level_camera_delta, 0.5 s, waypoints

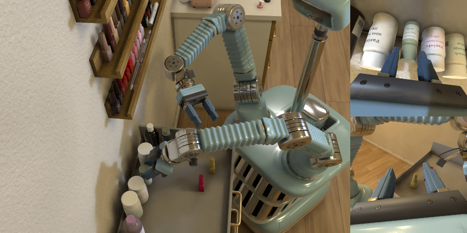R 41 928 734, 45 25 -86, -83 -24 -51, 58. L -156 1015 602, -63 77 10, -15 0 -99, 39. Camera 1101, -5 78 63, 100 7 0

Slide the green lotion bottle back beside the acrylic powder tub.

R500500500 L553460492500500500507
